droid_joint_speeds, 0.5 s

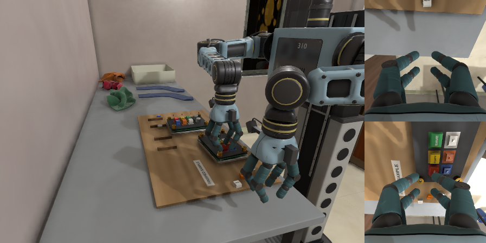R joints 86 2 -94 84 -92 82 78, 411 97 74, -1 6 -100, -100 -8 0, 23, tips 19 -19 131, 19 20 131, -19 19 131, -19 -19 131. L joints 107 75 -114 114 -89 82 -140, 421 330 92, 0 0 -100, -100 -3 0, 22, tips 19 19 131, 19 -19 131, -19 -19 131, -19 19 131. Torso joints 651. Base. Camera 693 629 403, -25 -89 -39, -96 27 0

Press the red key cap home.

[-0.05, -0.02, -0.04, -0.05, -0.03, -0.04, -0.03, 0.80, 0.000, 0.000, 0.000, 0.000, 0.000, 0.000, 0.000, 0.000, 0.000, 0.000, 0.000, 0.000, -0.01, -0.01, 0.00, -0.02, 0.01, 0.00, -0.01, 0.80, 0.000, 0.000, 0.000, 0.000, 0.000, 0.000, 0.000, 0.000, 0.000, 0.000, 0.000, 0.000, 0.000, 0.000, 0.000, 0.000]
